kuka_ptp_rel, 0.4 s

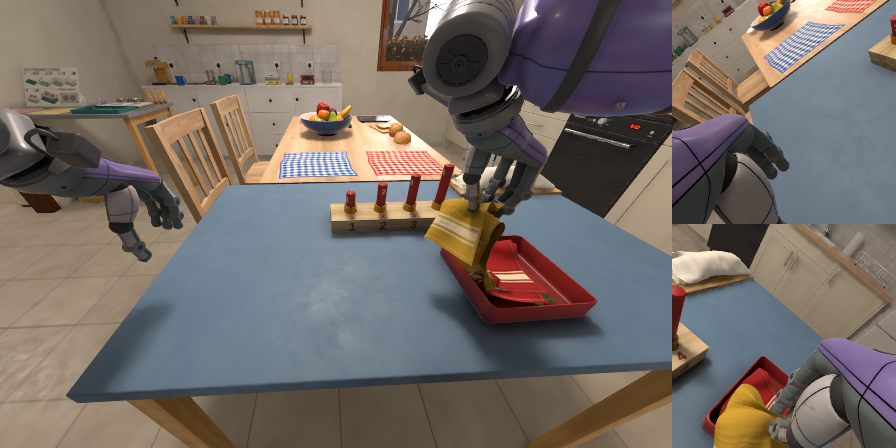R joints 166 39 -112 103 -89 114 -47, 533 -242 158, 0 0 -100, 16 -99 0, 1, tips 17 39 123, 22 55 126, 3 54 125, -13 49 122. L joints 150 70 -90 123 77 -79 53, 524 248 123, 0 0 -100, -100 2 0, 60, tips 15 -10 124, 21 -84 126, 4 -84 125, -13 -85 121. Torso joints 201. Base. Camera 235 -4 337, 82 -4 -57, -5 -100 0

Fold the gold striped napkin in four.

R: PTP_REL {A1 -2.80, A2 -7.52, A3 0.06, A4 -3.75, A5 4.10, A6 -0.48, A7 8.30}
R: GRIP(0.0)
L: PTP_REL {A1 0.09, A2 0.03, A3 0.06, A4 -0.01, A5 0.09, A6 -0.06, A7 -0.05}
L: GRIP(59.3)
